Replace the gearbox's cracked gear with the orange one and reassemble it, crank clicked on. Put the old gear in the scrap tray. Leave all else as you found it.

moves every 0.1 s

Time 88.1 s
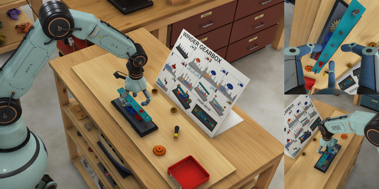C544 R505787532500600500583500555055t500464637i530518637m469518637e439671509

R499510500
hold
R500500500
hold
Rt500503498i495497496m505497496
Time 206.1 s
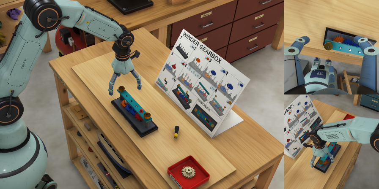C544 R492776548500600500539500408124t500430647i561535647m439535647e428665513

R510499485500454500500t500506499i492495499m509495499
R510499485500452500500t500505500i491495500m509495500
R510500484500452500500t500505500i490494500m510494500
R511500484500451500500t500506500i490494500m511494500
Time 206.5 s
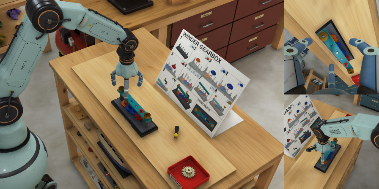C544 R496776541500600500590500457103t500437647i550529647m450529647e430665511

R511499485500451500500t500507500i490494500m510494500
R510499485500452500500t500508500i490494500m510494500
R510499485500452500500t500508500i490494500m510494500
R510499485500451500500t500509500i489494500m510494500
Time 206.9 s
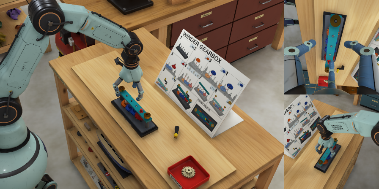C544 R501775535500600500596500530078t500447647i538522647m462522647e431666509

R511500485500451500500t500509500i489494500m510494500
R511500485500452500500t500511500i489494500m511494500
R510499485500451500500t500512500i489494500m511494500
R510499485500451500500t500512500i495497500m505497500
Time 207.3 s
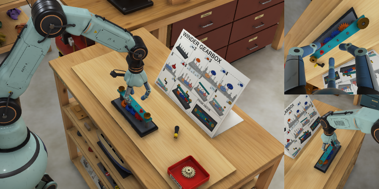C544 R505775528500600500550500587049t500461647i526515647m475515647e434667506

R510499484500452500500t500512500i496497500m504498500
R510499484500452500500t500509500i499499500m501499500
R510500485501451500500t500502499i493496498m507496498
R511500485500451500500t500504500i499500500m501499500
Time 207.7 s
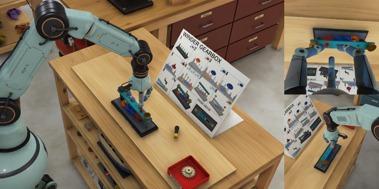C544 R509775521500600500479500598036t500470646i521512646m479512646e436668504

R511499484500451499500t500504499i495498498m504498498
R511499484500452499500t500509497i491495496m509495496
R511500484500453500500t500501500i499500500m501500500
R510502484500454500500i505503502m496503502
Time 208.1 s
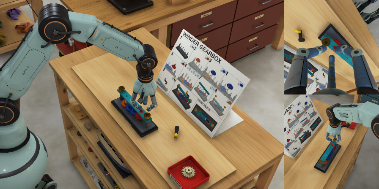C544 R514775513500600500419500559027t500476645i517510645m483510645e439669502

R509503486500455500500
R508505489500461499500t500499501i504502501
R505509492500470499500
R502513496500484500500m499500500
